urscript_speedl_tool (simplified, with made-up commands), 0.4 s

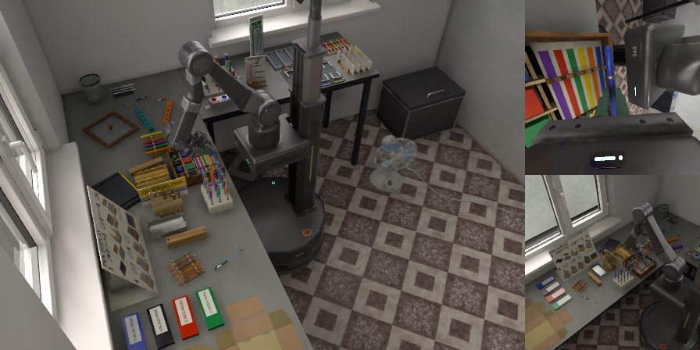R -256 1433 1520, 63 74 25, 68 -68 27, 10. Base. Camera 1514, -1 72 69, 100 2 0

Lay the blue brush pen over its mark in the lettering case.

speedl(in_tool([0.002, -0.017, 0.019, 0.00, 0.00, 0.00]), a=5)
rq_move(237)
set_base([0.000, 0.000, 0.000])
